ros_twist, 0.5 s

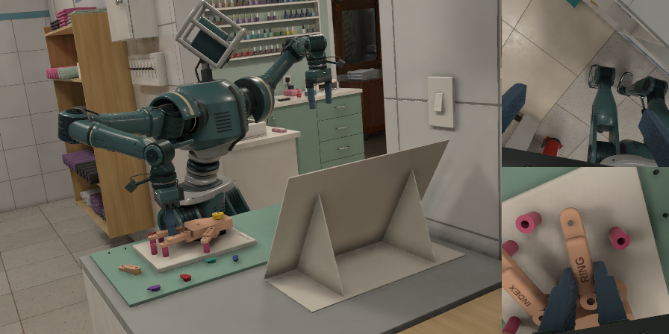R 267 -497 62, 0 0 -100, -83 56 0, 17. L 306 283 278, 0 0 -100, 0 -100 0, 110. Base. Camera 1291 -1471 529, -59 78 -22, 81 58 -11

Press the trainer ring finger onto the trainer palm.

right_twist: {linear: {x: -0.001, y: -0.001, z: 0.017}, angular: {x: 0.00, y: 0.00, z: 0.00}}
right_gripper: {position: 0.000}
left_twist: {linear: {x: 0.000, y: 0.000, z: 0.000}, angular: {x: 0.00, y: 0.00, z: 0.00}}
left_gripper: {position: 0.110}
cmd_vel: {linear: {x: 0.000, y: 0.000}, angular: {z: 0.000}}
